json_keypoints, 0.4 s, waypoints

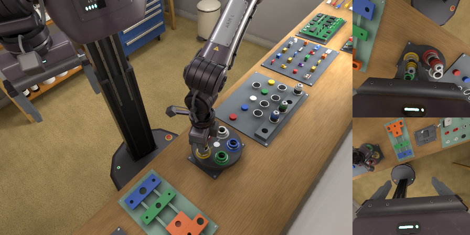R 394 -206 1258, 0 0 -100, 0 -100 0, 110. L 469 68 938, 0 0 -100, -59 81 0, 27. Base. Camera 813 -184 1581, -58 29 -76, 55 83 -10
{"right": {"points": [394.4, -206.5, 1377.7, 394.3, -141.3, 1257.8, 394.2, -271.3, 1257.6]}, "left": {"points": [468.6, 67.1, 1057.5, 455.3, 86.4, 937.5, 483.0, 48.7, 937.5]}, "base": [0.0, 0.0, 0.000]}

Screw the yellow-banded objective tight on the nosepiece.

{"right": {"points": [394.1, -206.4, 1377.8, 393.9, -141.4, 1257.9, 393.9, -271.4, 1257.8]}, "left": {"points": [467.9, 67.1, 1057.8, 467.3, 77.3, 937.8, 469.6, 57.5, 937.8]}}
